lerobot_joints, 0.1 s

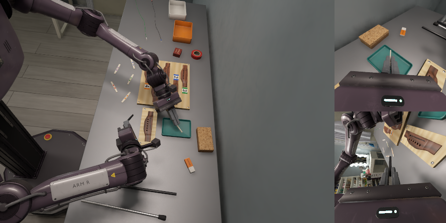R joints 56 33 -66 66 -70 39 -95, 501 -32 909, -24 89 -40, 36 -30 -88, 7. L joints 51 25 -62 57 -32 3 -136, 699 45 842, 51 -64 -57, -79 -62 -1, 2. Torso joints 745. Camera 594 -471 1675, 6 56 -82, 99 5 11
{"right_j1.pos": 56.4, "right_j2.pos": 33.0, "right_j3.pos": -66.2, "right_j4.pos": 66.0, "right_j5.pos": -69.8, "right_j6.pos": 39.0, "right_j7.pos": -94.5, "right_grip.pos": 6, "left_j1.pos": 51.2, "left_j2.pos": 24.7, "left_j3.pos": -62.0, "left_j4.pos": 56.6, "left_j5.pos": -31.9, "left_j6.pos": 3.3, "left_j7.pos": -135.8, "left_grip.pos": 2, "t1.pos": 745.2}

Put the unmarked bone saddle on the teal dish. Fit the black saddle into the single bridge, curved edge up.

{"right_j1.pos": 56.4, "right_j2.pos": 33.1, "right_j3.pos": -66.1, "right_j4.pos": 66.2, "right_j5.pos": -69.8, "right_j6.pos": 38.9, "right_j7.pos": -94.5, "right_grip.pos": 0, "left_j1.pos": 51.1, "left_j2.pos": 24.5, "left_j3.pos": -62.1, "left_j4.pos": 56.2, "left_j5.pos": -31.8, "left_j6.pos": 3.5, "left_j7.pos": -135.9, "left_grip.pos": 0, "t1.pos": 745.2}
